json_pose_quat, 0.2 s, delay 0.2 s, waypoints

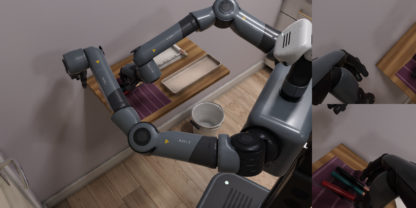R 651 12 898, 17 -7 -98, 91 -37 19, 34, tips 17 21 124, 26 72 125, 6 72 124, -13 40 66. L 773 149 975, -1 1 -100, -84 55 1, 37, tips 17 -20 124, 26 -74 124, 6 -73 124, -13 -40 67. Base. Camera 61 722 1887, 34 -53 -78, -85 -52 -1
{"right": {"position": [0.651, 0.012, 0.898], "rotation": [0.076, 0.827, 0.555, 0.054], "gripper": 0.034, "thumb": [0.017, 0.021, 0.124], "index": [0.026, 0.072, 0.125], "middle": [0.006, 0.072, 0.124], "ring": [-0.013, 0.040, 0.066]}, "left": {"position": [0.773, 0.149, 0.975], "rotation": [0.001, 0.476, -0.879, -0.006], "gripper": 0.037, "thumb": [0.017, -0.020, 0.124], "index": [0.026, -0.074, 0.124], "middle": [0.006, -0.073, 0.124], "ring": [-0.013, -0.040, 0.067]}, "base": [0.000, 0.000, 0.000]}

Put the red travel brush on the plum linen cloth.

{"right": {"position": [0.660, 0.012, 0.898], "rotation": [0.036, 0.830, 0.556, 0.026], "gripper": 0.035, "index": [0.025, 0.072, 0.125], "middle": [0.006, 0.072, 0.125]}, "left": {"position": [0.773, 0.150, 0.974], "rotation": [0.001, 0.478, -0.878, -0.006], "gripper": 0.038, "thumb": [0.017, -0.020, 0.123], "index": [0.026, -0.072, 0.124], "middle": [0.006, -0.074, 0.125], "ring": [-0.013, -0.040, 0.066]}, "base": [0.000, 0.000, -0.001]}
